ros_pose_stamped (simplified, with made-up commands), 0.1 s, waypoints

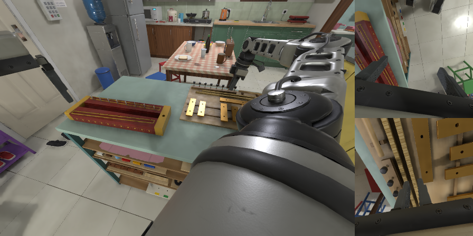R 238 -722 83, 11 5 -99, -42 91 0, 17. L 428 -20 275, 0 0 -100, 0 100 0, 110. Base. Head -51 44. Camera 92 -63 429, 45 -55 -70, -77 -63 0
right_pose: {position: {x: 0.2383, y: -0.7225, z: 0.0834}, orientation: {x: -0.216, y: 0.975, z: 0.013, w: 0.060}}
right_gripper: {position: 0.0172}
left_pose: {position: {x: 0.4282, y: -0.0204, z: 0.2746}, orientation: {x: -0.001, y: 1.000, z: 0.000, w: 0.000}}
left_gripper: {position: 0.1100}
base: {forward: 0.0000, left: 0.0000, turn_left: 0.000}
head: {pan: -0.885, tilt: 0.775}

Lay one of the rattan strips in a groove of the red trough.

right_pose: {position: {x: 0.2393, y: -0.7252, z: 0.0559}, orientation: {x: -0.211, y: 0.975, z: 0.010, w: 0.063}}
head: {pan: -0.875, tilt: 0.771}
